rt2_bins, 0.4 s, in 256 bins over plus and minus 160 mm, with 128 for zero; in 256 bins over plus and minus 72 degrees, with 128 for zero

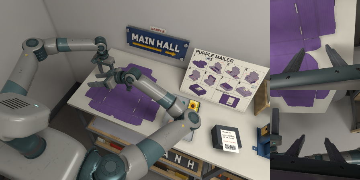R 501 67 209, -3 90 -44, -99 4 16, 70. L 680 85 62, -1 -5 -100, 7 100 -5, 75. Base. Camera -5 -351 924, 58 20 -79, 33 -94 1

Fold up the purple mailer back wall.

0 157 39 45 75 120 132 115 128 128 128 128 128 128 106 128 128 128
